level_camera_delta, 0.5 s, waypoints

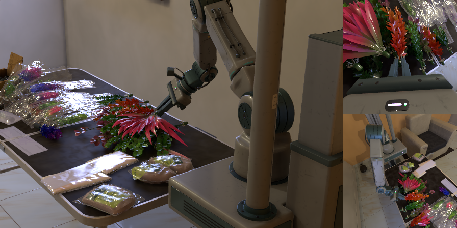R -32 738 1861, -68 73 11, -21 -34 92, 9. Camera 793, 0 37 93, 100 -1 0

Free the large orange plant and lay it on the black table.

R500474500500500500491
